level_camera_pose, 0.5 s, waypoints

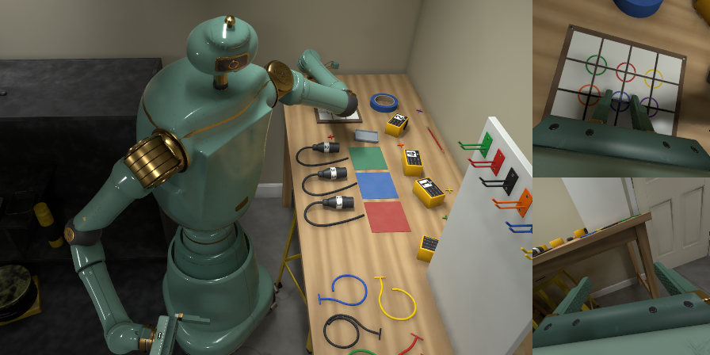R -160 1083 573, 99 7 -8, -8 11 -99, 110. L 269 990 1586, 48 88 1, 4 -1 -100, 32. Base. Camera 1817, 0 66 75, 100 -1 0
R460771393599507492492511401110 L567748646548588501504499400032 B500500500

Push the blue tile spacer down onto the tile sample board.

L567745646548588502504500400032
